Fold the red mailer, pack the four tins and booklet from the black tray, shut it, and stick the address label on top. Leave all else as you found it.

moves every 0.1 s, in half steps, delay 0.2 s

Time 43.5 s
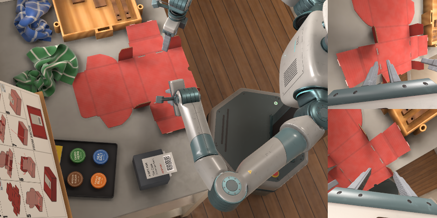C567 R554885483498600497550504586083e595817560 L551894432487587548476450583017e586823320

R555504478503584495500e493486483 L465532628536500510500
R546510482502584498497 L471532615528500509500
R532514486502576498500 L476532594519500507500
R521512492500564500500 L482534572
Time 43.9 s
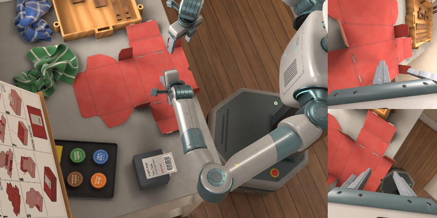C567 R563886479499600500584501555080e594814558 L545900453483575564479433572000e579834329

R513508496500542498500 L490536546
L496536523
L499526508502498502500
R502500500500502500500
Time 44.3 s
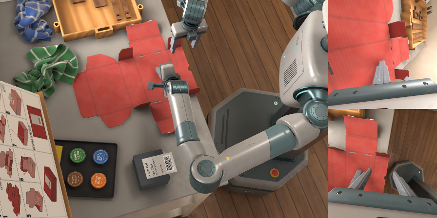C567 R566887477500600500596500529080e593814557 L542905462481571568480430568000e575840336

hold
R500500502
hold
hold
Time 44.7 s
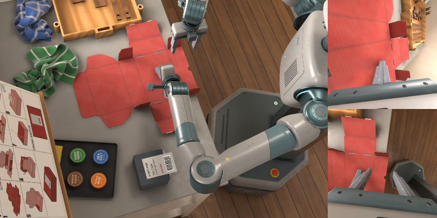C567 R566888477500600500596500528080e593814557 L542906462480570569481428567000e576842335

R482496538500498500500 L506500499
R466498571500496500503 L508490497
R457512591500494500500 L511478496
R465530581 L513470496
R479556552e513536528 L511472496
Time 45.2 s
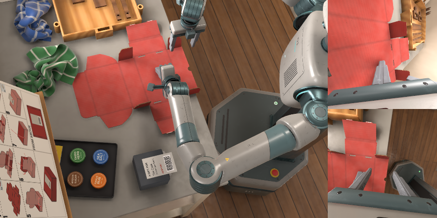C567 R563888484500600500596500529083e596816563 L542905462480570569480429567000e576841335

R490574526500498502500e502540512
R497562509
hold
R502512500 L502498500
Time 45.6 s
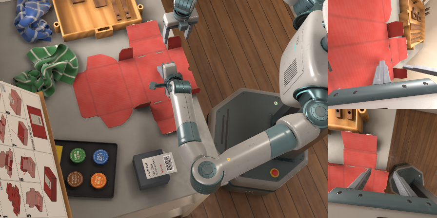C567 R559898492500600500595500531083e598821567 L544902461480571568480429568000e576840334

R502502500500500500481
hold
hold
hold
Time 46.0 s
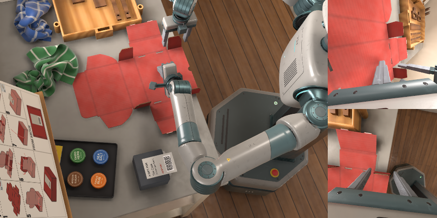C567 R559900492500600500595500531064e598822567 L544902461481571568480429568000e576839334

R502498500500500500482
hold
R504498497
R511498482500502502500
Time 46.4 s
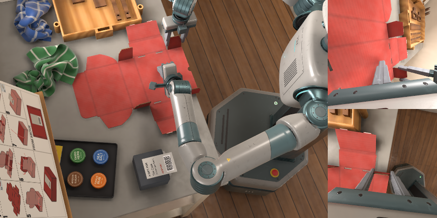C567 R559900492500600500595500531059e598822567 L544902461481571568480429568000e576839334

R522498464
R531498446500504502500
R538498437 L502500500
R539498434498504500500 L502510500
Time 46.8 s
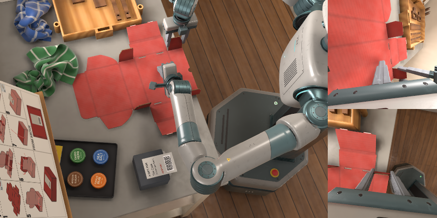C567 R561899489500600501595500530059e596822564 L544902461481571568480429568000e576839334

R536498441 L502520500
R525498459 L502528502e497512507
L502530502
L502522500
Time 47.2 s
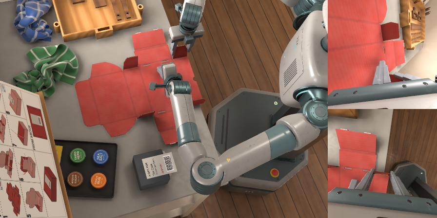C567 R566899479499600500596500528059e593822558 L544904461481571568480429568000e576841334

L502514500
hold
hold
R504498499498500498517
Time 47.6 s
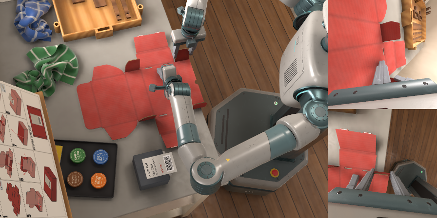C567 R567900478499600501596500528059e592822558 L544906461480570569481428567000e576842334

hold
hold
hold
R498500502498500500500
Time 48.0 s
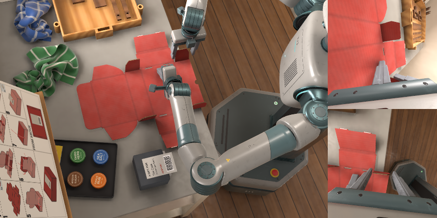C567 R567899477500600500596500527076e592822558 L544906461480570569481428567000e576842334

R494496513487500498500
R491492528477500494500
R488490539468502491500
R489488541464502490497
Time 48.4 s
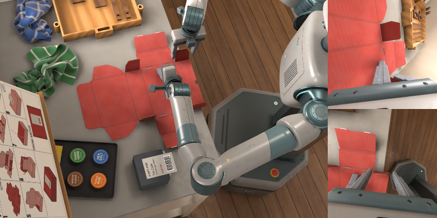C567 R567899479501600495596500528076e595823562 L544906461480569569481428567000e576842334

R491488528472500493500
R496490513485500495474
R502492498
R504494489500500500481
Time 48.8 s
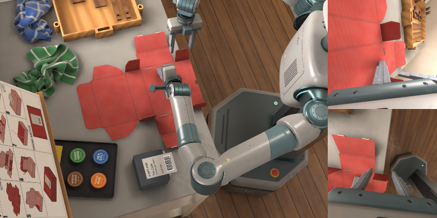C567 R565897484506598479596500527046e602828572 L544906461480570569481428567000e576842334

R508494474
R513494459500500500497e479492473
R517498444e474490466
R520504438
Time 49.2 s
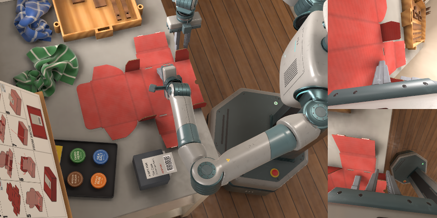C567 R566897482506598479596500527024e600828571 L544906461480570569481428567000e576842334

R520520438
R516532442
R514546453
R510550466
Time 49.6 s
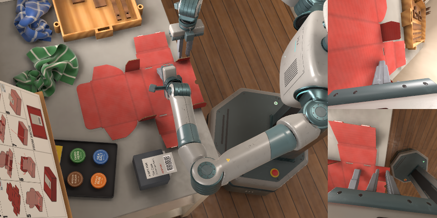C567 R569898472506598479596500527024e595827564 L544906461480570569481428567000e576842334

R507540481
R503520493
R499484508
R496452521
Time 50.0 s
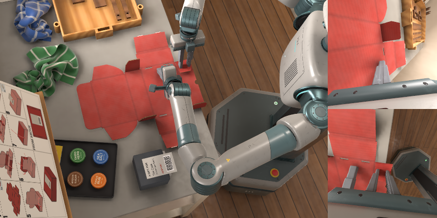C567 R570905467506598479596500527024e593831561 L544906461480570569481428567000e576842334

R490438538
R488444549502500502524
R489464544511500504500
R493486532523500506533
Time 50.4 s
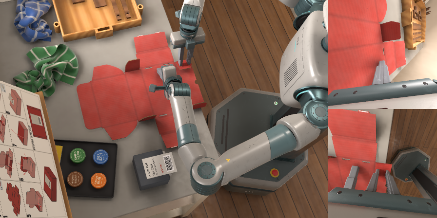C567 R569899470506598479596500527024e596827564 L544906461480570569481428567000e576842334

R495498517534500508500
R496504511536500510515e467456437
R497502507528500509500
hold
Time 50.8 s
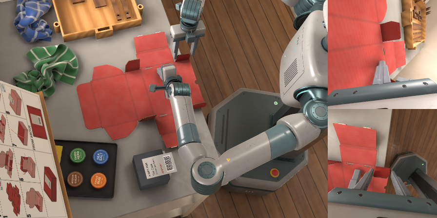C567 R568896475503600491596500527078e593822560 L544906461480570569481428567000e576842334

hold
hold
hold
hold
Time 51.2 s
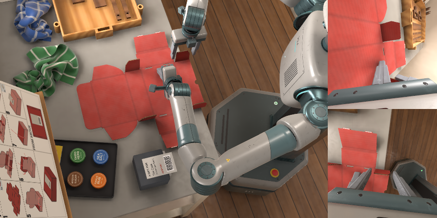C567 R567897476499600500596500527080e592819556 L544906461480570569481428567000e576842334

hold
R500500500
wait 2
R493502497
R487504496
R481504493
R477502494
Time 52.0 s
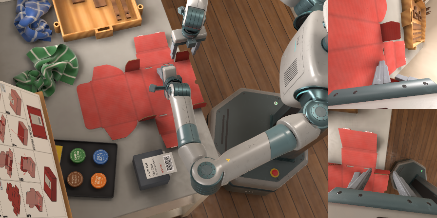C567 R567897476500600500596500527080e591819556 L544906461480570569481428567000e576842334

R477494494
R477484494
R470476493
R466472490
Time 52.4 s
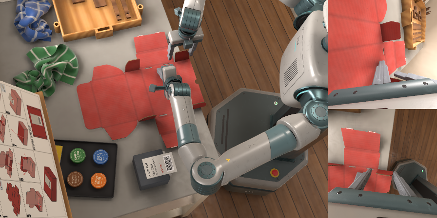C567 R564897475500600501596499527081e590819554 L544906461480570569481428567000e576842334

R457472487
R453474484498500502500
R444478483
R440486482
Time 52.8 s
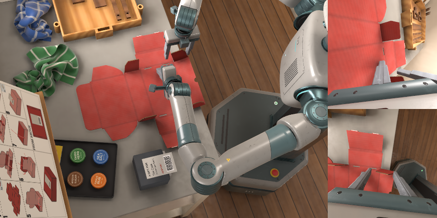C567 R558892473501600501596498527082e589817551 L543906461480570569481428567000e576842334

R438494482
R436502483
R438512482
R440522482
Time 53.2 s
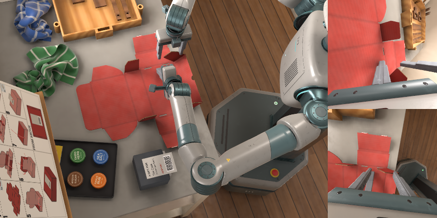C567 R550890470502600501596498527081e587817545 L543906461480570569481428567000e576842334

R447530485
R453534486
R466530492
R481518495
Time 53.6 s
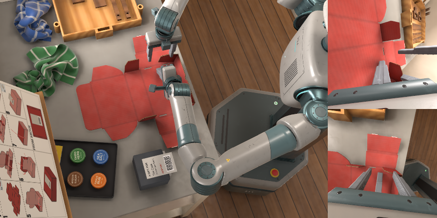C567 R541892468502600501596498527080e584820539 L543906461480569569481428567000e576842334

R487488498
R490460500
R468448493
R447452487
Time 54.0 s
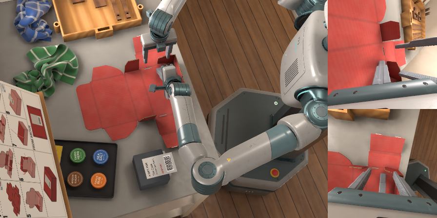C567 R538892467503600501596497527080e583819537 L543906461479570569481428567000e576842334

R417474478
R400494475
R402514474
R419532479
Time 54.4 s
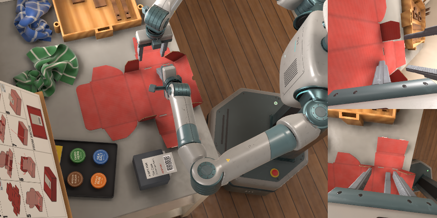C567 R529885465501600500596499527080e581818529 L543906461480570569481428567000e576842334

R449556488
R473570495
R492558499
R498534502
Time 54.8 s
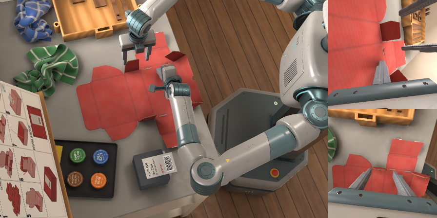C567 R516893461501600500596499527080e579823519 L543906461480569569481428567000e576842334

hold
hold
hold
hold
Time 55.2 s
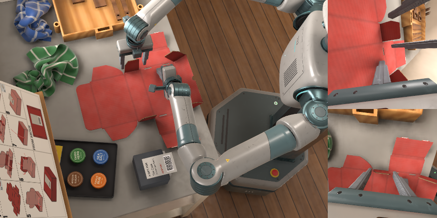C567 R516897461500600500596500527080e578826519 L543906461480569569481428567000e576842334

hold
R500498502
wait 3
R513500506500498500500
R522500510e503494518
R528494511500498500500
R528486511
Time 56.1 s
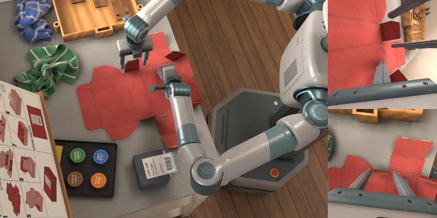C567 R517897461500600500596500528080e579825521 L543906461480569569481428567000e576842334

R532480509
R535476512
R539476514
R543478513
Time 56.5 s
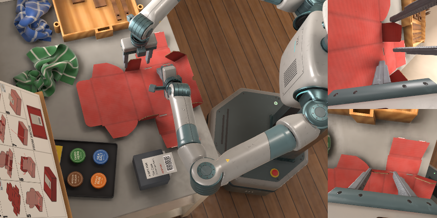C567 R520895463499600500596501528081e580822526 L544906461480569569481428567000e576842334

R547482514
R551486515501500494500
R560488520504500485500
R569490523506500477509
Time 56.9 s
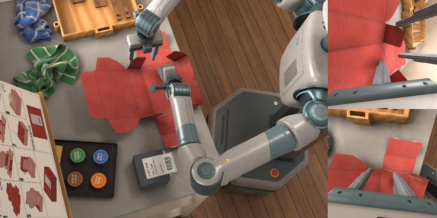C567 R527890464498600500596502528082e582819531 L544906461481570569481428567000e576842334

R577492523509500470500
R579498525510500466527
R577502523510500466500
R571508522509500470515
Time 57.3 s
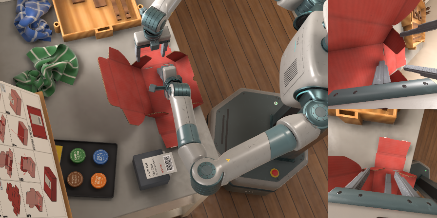C567 R536888467507600502596493528106e582818534 L544906461480570569481428567000e576842334

R552518517504500487500
R533530513498498502504
R516534507495498515500
R505536503493500519495
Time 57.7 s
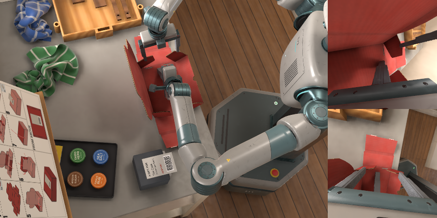C567 R545887470516599505595483527127e583818537 L544906461480570569481428567000e576842334

R498532498496500511500
R491526495500500498484
R487530494501500492500
R487532494503500491483 L501508496
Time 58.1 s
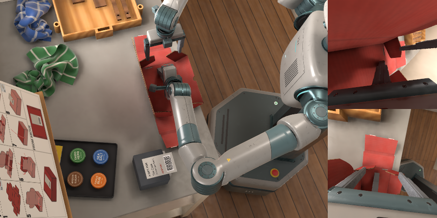C567 R546889470507600502596492528109e585818541 L544906461480570569481428567000e576842334

R487536494502500489500 L505482471
R487536494503500491485 L510454439496498499500
R487540494501500494500 L515430410491498497500
R488538492498500502485 L521414401489498496500
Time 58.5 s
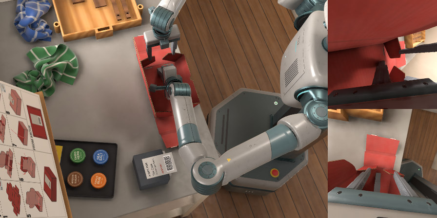C567 R543890470510599503595490528072e583819537 L544905459480570568480429567000e578840331

R489544494496500513500 L527418396481500493500
R489540494487500520487 L532424393476500492514e549422441
R489538494468500512500 L535434388472502491513
R495528497449500497495e527564585 L536446382470502491500
